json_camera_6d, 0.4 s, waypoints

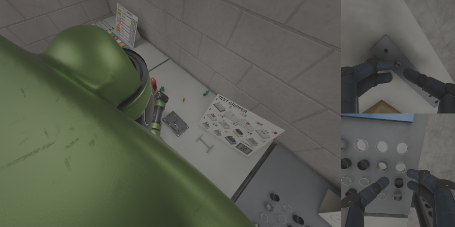R 620 698 450, 0 44 90, -63 70 -34, 30, tips 0 -24 146, 12 23 146, -12 23 146. L -167 -20 966, -16 42 89, -99 -12 -12, 14, tips 0 16 129, 12 -15 131, -12 -15 131. Base. Camera 889, 0 -43 -90
{"right": {"position": [0.620, 0.698, 0.450], "rotation": [0.778, 0.567, -0.271, -0.628, 0.699, -0.341], "gripper": 0.030, "thumb": [0.000, -0.024, 0.146], "index": [0.012, 0.023, 0.146], "middle": [-0.012, 0.023, 0.146]}, "left": {"position": [-0.167, -0.020, 0.966], "rotation": [-0.060, 0.900, -0.432, -0.986, -0.122, -0.116], "gripper": 0.014, "thumb": [0.000, 0.016, 0.129], "index": [0.012, -0.015, 0.131], "middle": [-0.012, -0.015, 0.131]}, "base": [0.000, 0.000, 0.000]}

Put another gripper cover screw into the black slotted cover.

{"right": {"position": [0.620, 0.698, 0.450], "rotation": [0.778, 0.567, -0.271, -0.628, 0.700, -0.340], "gripper": 0.030, "thumb": [0.000, -0.024, 0.146], "index": [0.012, 0.023, 0.147], "middle": [-0.012, 0.023, 0.147]}, "left": {"position": [-0.168, -0.017, 0.973], "rotation": [-0.054, 0.898, -0.436, -0.987, -0.114, -0.113], "gripper": 0.015, "thumb": [0.000, 0.016, 0.129], "index": [0.012, -0.014, 0.131], "middle": [-0.012, -0.015, 0.131]}, "base": [0.000, 0.000, 0.000]}
